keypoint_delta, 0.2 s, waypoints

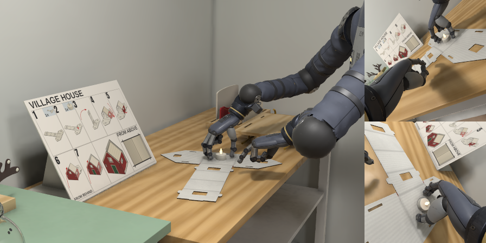R 130 500 1667, 0 100 0, -96 0 -28, 62, tips 15 8 124, 24 85 125, 6 85 125, -10 40 64, -22 40 57. L 227 487 1474, -25 97 6, 89 25 -39, 0, tips 33 -78 95, 29 -110 122, 5 -40 64, -10 -38 59, -22 -37 55. Base. Camera 520, 0 23 97, 100 0 0

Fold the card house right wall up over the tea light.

R500500500496500499504500501t500500500i500500500m500500500r500500501l500500503 Lt500500500i500500500m500500500r500500501l500500500 B500500500
